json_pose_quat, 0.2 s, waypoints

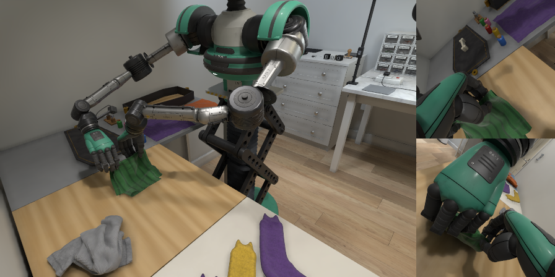R 547 -120 843, 0 13 -99, 2 99 13, 0, tips 16 45 121, 21 59 125, 4 60 124, -13 57 121, -28 59 109. L 446 -112 844, 0 8 -100, 1 100 8, 0, tips 16 -44 122, 21 -59 124, 4 -58 124, -12 -56 122, -28 -57 109. Base. Camera 772 616 1330, -59 -63 -50, -71 70 -5
{"right": {"position": [0.547, -0.120, 0.843], "rotation": [0.001, 0.012, 0.998, 0.066], "gripper": 0.000, "thumb": [0.016, 0.045, 0.121], "index": [0.021, 0.059, 0.125], "middle": [0.004, 0.060, 0.124], "ring": [-0.013, 0.057, 0.121], "little": [-0.028, 0.059, 0.109]}, "left": {"position": [0.446, -0.112, 0.844], "rotation": [0.002, -0.003, -0.999, -0.039], "gripper": 0.000, "thumb": [0.016, -0.044, 0.122], "index": [0.021, -0.059, 0.124], "middle": [0.004, -0.058, 0.124], "ring": [-0.012, -0.056, 0.122], "little": [-0.028, -0.057, 0.109]}, "base": [0.000, 0.000, 0.000]}

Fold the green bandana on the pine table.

{"right": {"position": [0.547, -0.134, 0.832], "rotation": [0.001, 0.012, 0.996, 0.088], "thumb": [0.017, 0.053, 0.118], "index": [0.021, 0.052, 0.122], "middle": [0.004, 0.059, 0.124], "ring": [-0.013, 0.056, 0.121], "little": [-0.027, 0.059, 0.109]}, "left": {"position": [0.445, -0.124, 0.832], "rotation": [0.001, -0.003, -0.998, -0.057], "gripper": 0.001, "thumb": [0.017, -0.052, 0.118], "index": [0.020, -0.052, 0.122], "middle": [0.004, -0.057, 0.124]}}
